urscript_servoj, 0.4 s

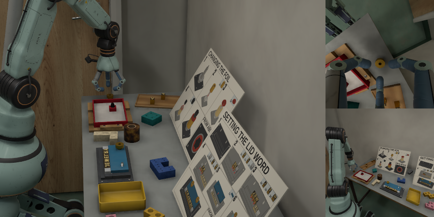R joints -38 6 120 -10 45 16, 292 234 40, -1 0 -100, 88 48 0, 42, tips 0 -29 132, 25 15 132, -25 15 132. Torso joints 136. Base. Camera 182 -1805 901, 15 89 -42, 99 -16 1
servoj([-0.6673, 0.1046, 2.1007, -0.1732, 0.7860, 0.2781])
rq_move(179)
set_thumb([0.000, -0.029, 0.132])
set_index([0.025, 0.015, 0.132])
set_middle([-0.025, 0.015, 0.132])
set_torso([0.136])
set_base([0.000, 0.000, 0.0000])

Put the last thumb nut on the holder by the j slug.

servoj([-0.6638, 0.1184, 2.1113, -0.1762, 0.7588, 0.2817])
set_thumb([0.000, -0.030, 0.132])
set_index([0.025, 0.014, 0.132])
